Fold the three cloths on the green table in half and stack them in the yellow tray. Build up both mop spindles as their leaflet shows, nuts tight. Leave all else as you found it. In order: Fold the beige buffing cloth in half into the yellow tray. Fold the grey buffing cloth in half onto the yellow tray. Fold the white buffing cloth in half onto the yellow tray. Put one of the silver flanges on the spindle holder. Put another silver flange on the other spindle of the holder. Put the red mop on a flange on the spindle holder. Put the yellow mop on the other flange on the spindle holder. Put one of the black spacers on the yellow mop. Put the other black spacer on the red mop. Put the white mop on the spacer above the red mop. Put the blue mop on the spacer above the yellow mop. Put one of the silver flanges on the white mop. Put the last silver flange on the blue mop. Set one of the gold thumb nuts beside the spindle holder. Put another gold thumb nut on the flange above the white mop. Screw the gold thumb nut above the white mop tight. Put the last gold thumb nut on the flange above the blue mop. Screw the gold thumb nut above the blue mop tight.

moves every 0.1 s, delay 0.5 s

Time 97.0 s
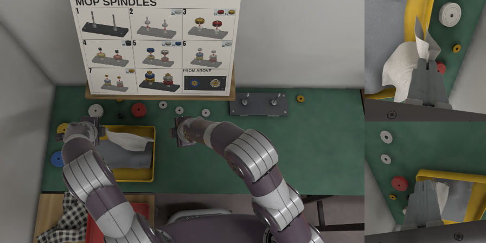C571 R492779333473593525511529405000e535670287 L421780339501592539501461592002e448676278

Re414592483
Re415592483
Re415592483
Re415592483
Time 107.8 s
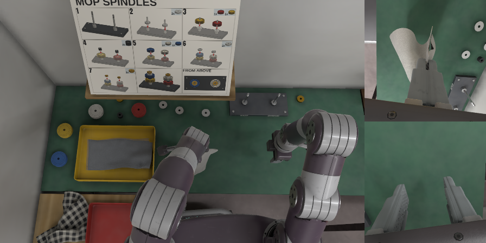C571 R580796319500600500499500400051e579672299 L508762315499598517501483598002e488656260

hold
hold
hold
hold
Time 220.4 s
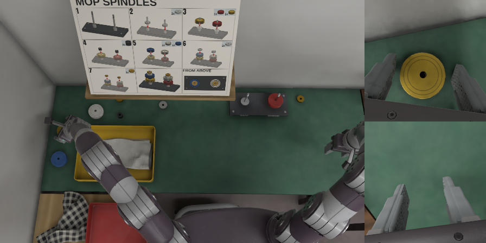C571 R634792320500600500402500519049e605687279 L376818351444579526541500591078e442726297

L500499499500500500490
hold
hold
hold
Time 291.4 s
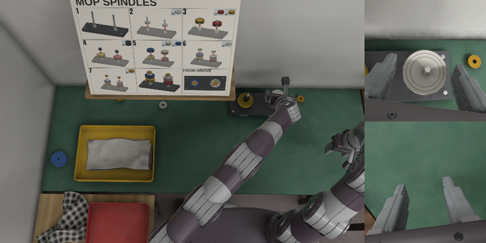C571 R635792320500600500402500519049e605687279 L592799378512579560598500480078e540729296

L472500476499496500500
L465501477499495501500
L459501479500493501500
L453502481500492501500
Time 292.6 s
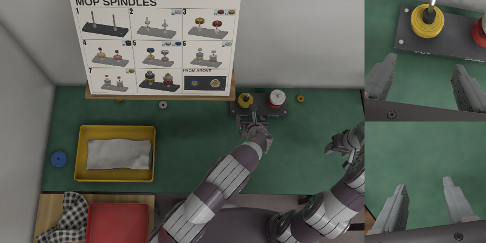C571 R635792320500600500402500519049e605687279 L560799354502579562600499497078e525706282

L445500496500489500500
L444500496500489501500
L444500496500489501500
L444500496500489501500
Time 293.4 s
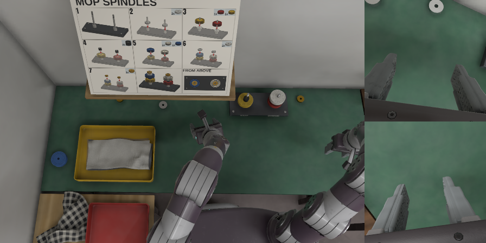C571 R635792320500600500402500519049e605687279 L515801350485579560597499525078e505700277

L445500493500487501500
L445499493500487501500
L444499492500487501500
L444500491501487501500
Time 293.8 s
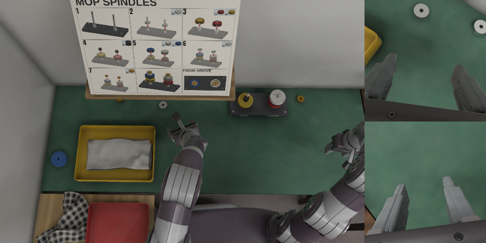C571 R635792320500600500402500519049e605687279 L490801348476579556591499541078e494700275

L445500491501487501500
L445499491500486501500
L445499491500486501500
L445499491500487501500
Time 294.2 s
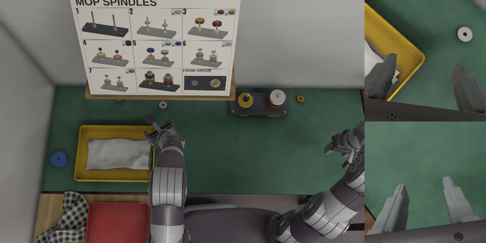C571 R635792320500600500402500519049e605687279 L470802346467579551584499554078e489700275

L446499490500487501500
L447499490500487501500
L450500490500488501500
L453501490500488501500
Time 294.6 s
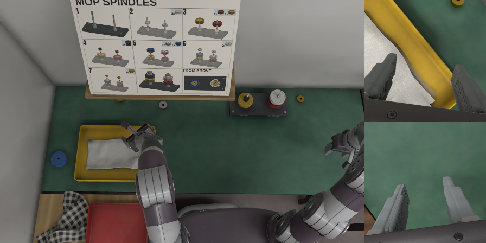C571 R635792320500600500402500519049e605687279 L445802342457579544571499570078e479701277

L456501488500489501500
L460501487500490501500
L463502487501491501500
L466503487500491501500
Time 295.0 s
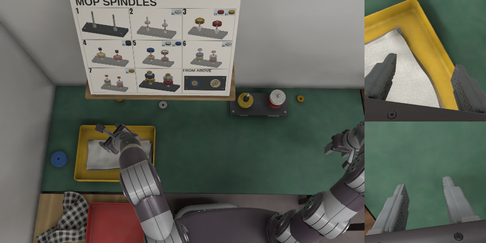C571 R635792320500600500402500519049e605687279 L426802339451579536559500580078e472702279

L467502486500491501500
L468503485500492501500
L468503485500492501500
L469503486500492500500
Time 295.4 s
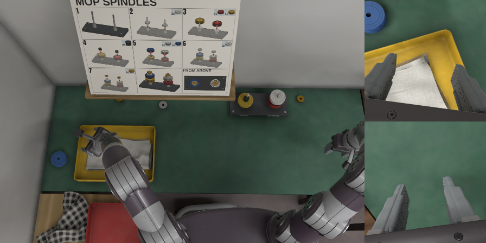C571 R634792320500600500402500519049e605687279 L408803334446579528547500588078e463704281

L470503487500492500500
L473503487500493501500
L475502488500493501500
L479501490500494501500
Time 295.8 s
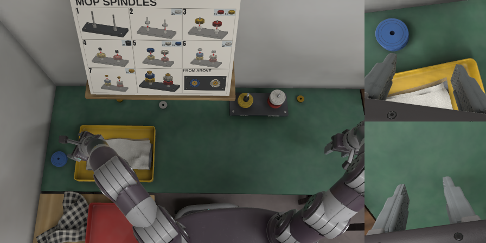C571 R634792320500600500402500519049e605687279 L394805329443579522536500593078e456707282

L484501492500496500500
L489500494500497500500
L494499496
L497499498
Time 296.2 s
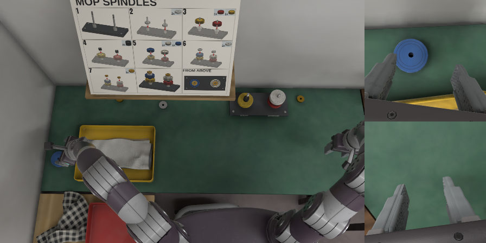C571 R634792320500600500402500519049e605687279 L380807323441579515524500597078e447711282

hold
hold
hold
hold
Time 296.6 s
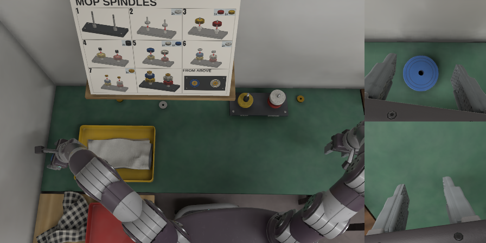C571 R634792320500600500402500519049e605687279 L374808320440579511518500598078e444712282

hold
L502499499
hold
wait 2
L500500499
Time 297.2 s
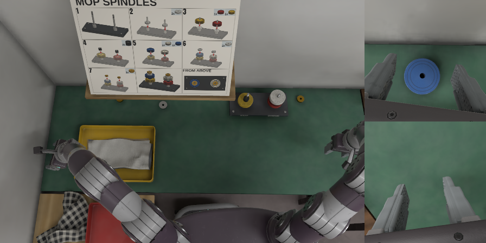C571 R634792320500600500402500519049e605687279 L373808320440579511518500598078e444712282

L500503499
L500506500
L500508500
L500509499
L500509499
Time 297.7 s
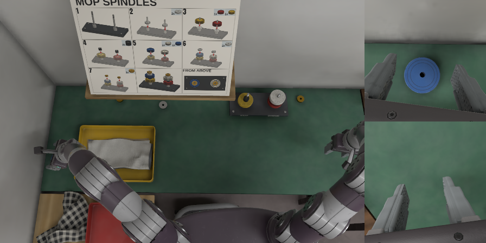C571 R634792320500600500402500519049e605687279 L374808320440579511518500598078e444712282

L500508499
L500508499
L500509499
L500509499
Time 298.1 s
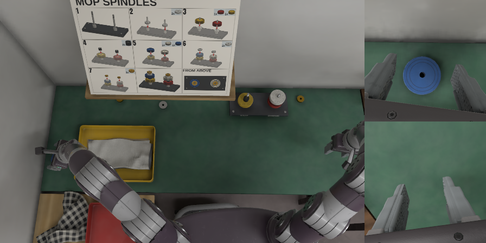C571 R634792320500600500402500519049e605687279 L374812320440579511518500598078e443715283

L501506499
L501504499
hold
hold
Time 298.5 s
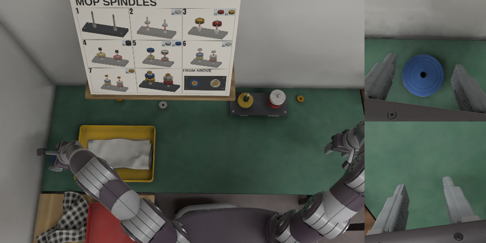C571 R634792320500600500402500519049e605687279 L373815320440579511518500598078e443717284

hold
hold
L500499499500500500460
L500499499500500500460
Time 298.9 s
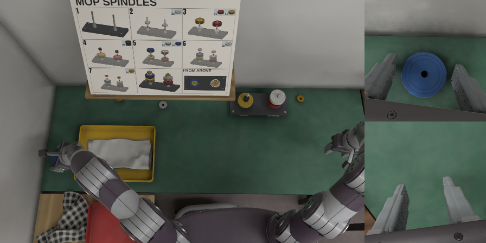C571 R634792320500600500402500519049e605687279 L373818320440579511518500598078e442720284

L500499499501500500460
hold
L501499499500500500460
L501499499500499500490
L500499499500499500490
L500499499500500500490
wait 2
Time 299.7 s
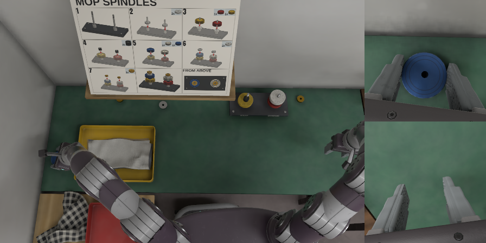C571 R634792320500600500402500519049e605687279 L373818320440579512518500598059e442720284

hold
hold
hold
L501498499
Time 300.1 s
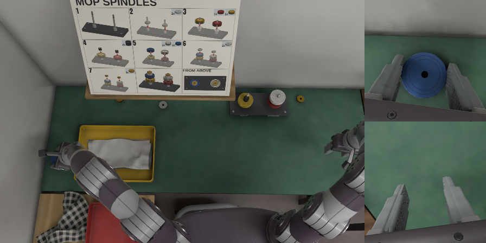C571 R634792320500600500402500519049e605687279 L373818320440579511518500598059e442720284

L501496499
L500492500
L500488500
L501485499
L502484499
L504483501500501500500
L509484503500502500500
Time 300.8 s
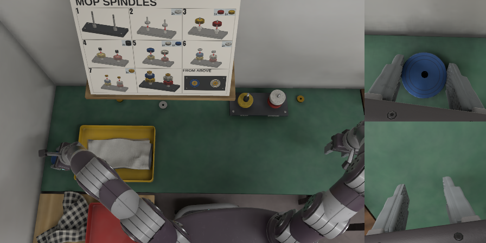C571 R634792320500600500402500519049e605687279 L374818320440579511518500598059e442719284

L516485506500504500500
L522488508500506500500
L529491511500508500500
L535493514500510500500
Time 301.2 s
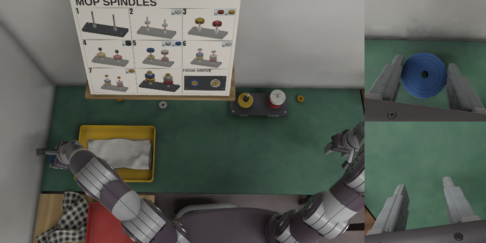C571 R634792320500600500402500519049e605687279 L374812320440579511518500598059e443715283

L539494516500511500500
L541495517500511499500
L542495517500512499500
L542496516500512499500
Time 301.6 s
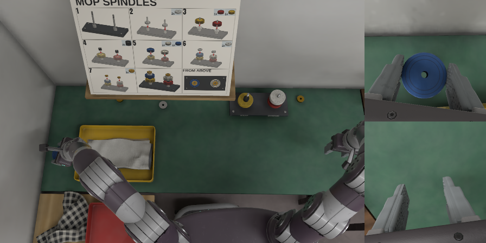C571 R634792320500600500402500519049e605687279 L381806323440579515525500597059e450709282

L544496515501512500500
L546497514501512500500
L548498513500513499500
L549499512500513499500
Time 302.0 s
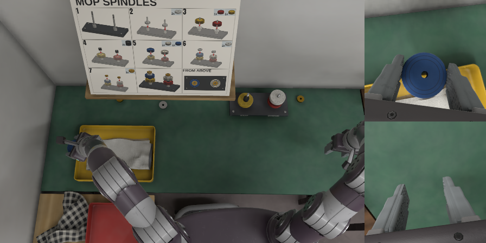C571 R635792320500600500402500519049e605687279 L398804330443579524539500592059e460705281

L550500511500513499500
L552500511500513499500
L553500511500513499500
L553501510500513499500
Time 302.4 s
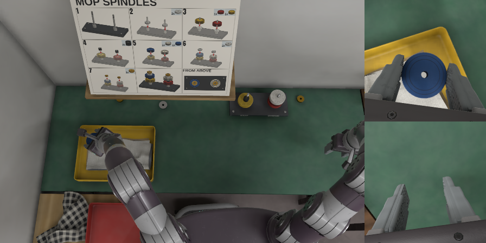C571 R635792320500600500402500519049e605687279 L416802337448578534555500584059e469703279

L552500510500513499500
L552500510500513499500
L552500511500513499500
L552500511500513500500
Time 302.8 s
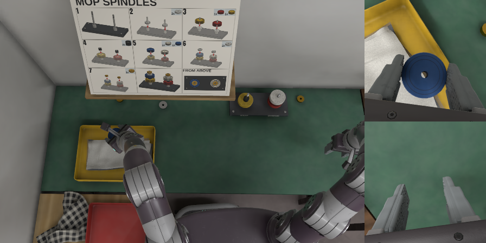C571 R635792320500600500402500519049e605687279 L435802341454579542567500574059e476703277

L551500510500513500500
L551500510500512499500
L549500510501511499500
L546501509501510499500
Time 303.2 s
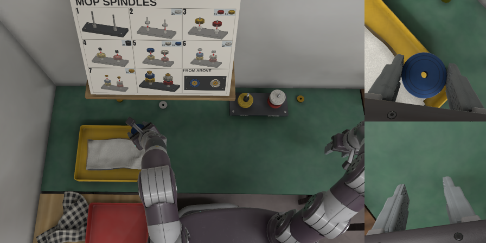C571 R635792320500600500402500519049e605687279 L457803346462579549580500560059e484702276

L529500506500506499500
hold
hold
hold
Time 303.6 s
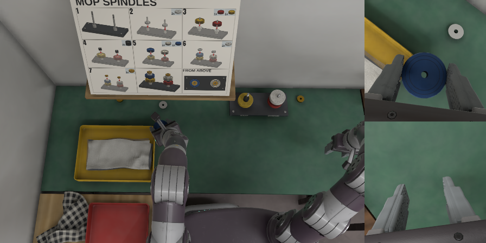C571 R635792320500600500402500519049e605687279 L482803350472579555590501544059e494702278

hold
hold
hold
L499500500
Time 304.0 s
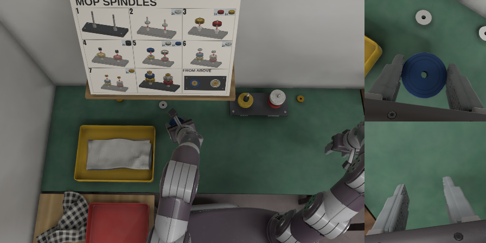C571 R635792320500600500402500519049e605687279 L492803352477579557593500537059e496702279

hold
L499499499
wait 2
L518500503500504500500
L536501507500507500500
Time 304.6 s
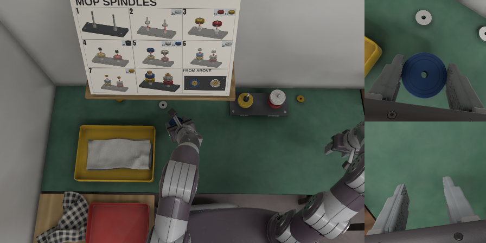C571 R635792320500600500402500519049e605687279 L492803353477579557593500537059e496703279

L546501510501509500500
L547501510501509499500
L546501509500509499500
L546500509500508499500
L545499508500508499500
L543498507501507499500
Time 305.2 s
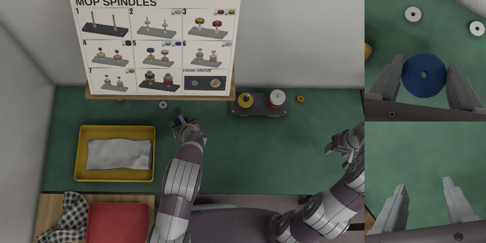C571 R635792320500600500402500519049e605687279 L501804355480579558595501532059e501704281

L541496505501506500500
L540495503500505500500
L538493501500504499500
L537492501500504499500
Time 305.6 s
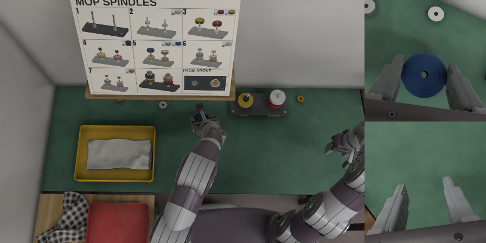C571 R635792320500600500402500519049e605687279 L521805359487579560598500520059e510706285

L535492500
L534491500500502500500
L531489502501503499500
L526486503
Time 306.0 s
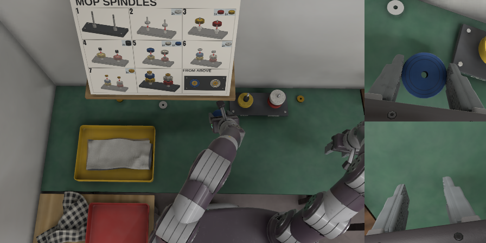C571 R635792320500600500402500519049e605687279 L536804360491579561599501513059e516707286

L520483505
L515480507500501500500
L509479510
L505479513
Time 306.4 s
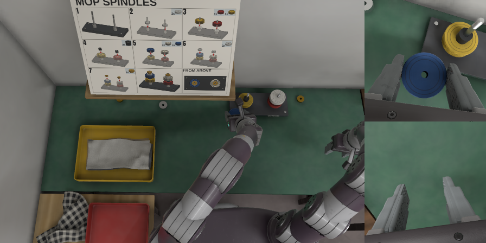C571 R635792320500600500402500519049e605687279 L554800361494579561600501509059e525708286

L501482516
L499486518
L498491520
L498495520
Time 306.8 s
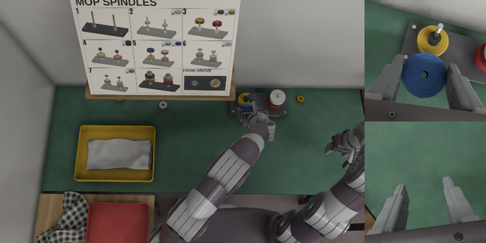C571 R635792320500600500402500519049e605687279 L562793363496579561600500507059e527707286

L497498518
L498500515
L498500510
L498501506
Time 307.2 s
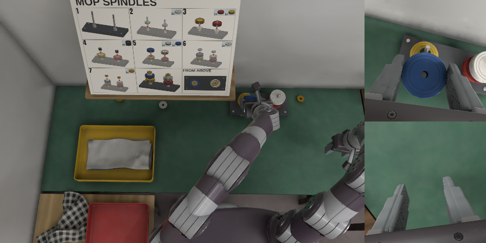C571 R635792320500600500402500519049e605687279 L563787370496579561600500507059e526707288

L499500503
L499500501
L499499500
hold
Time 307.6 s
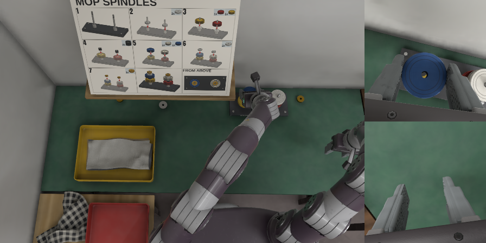C571 R635792320500600500402500519049e605687279 L562786378496579561600500507059e527711293

hold
hold
L500499499
hold
